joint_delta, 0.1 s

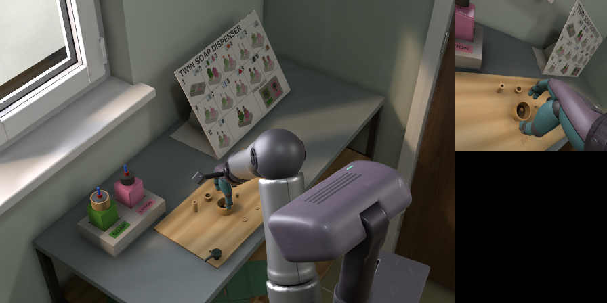R joints 50 31 1 105 1 7 -2, 425 -395 65, -1 0 -100, 67 -74 0, 60, tips 15 9 124, 24 84 125, 6 85 126, -10 40 66, -21 39 59. Torso joints 609. Base. Camera -155 716 1354, 34 -66 -67, -89 -45 -1

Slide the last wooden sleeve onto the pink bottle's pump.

R498508499501500490501501t500500500i500500500m500500500r500500500l500500500
